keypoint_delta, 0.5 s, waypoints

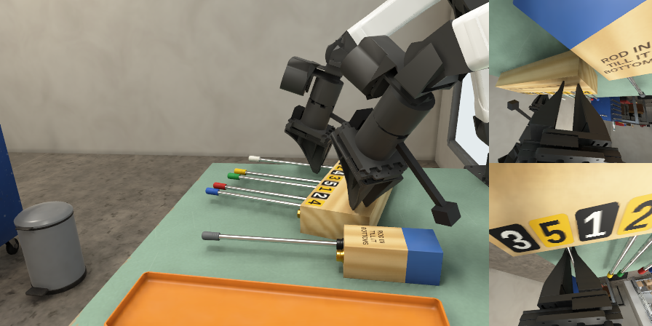R 146 309 829, -31 94 17, -47 0 -88, 7. L 166 268 557, -24 79 57, -92 -1 -38, 22. Camera 331, -2 33 94, 100 5 0

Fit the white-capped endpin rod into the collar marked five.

R407500551499502491506502504 L500500500
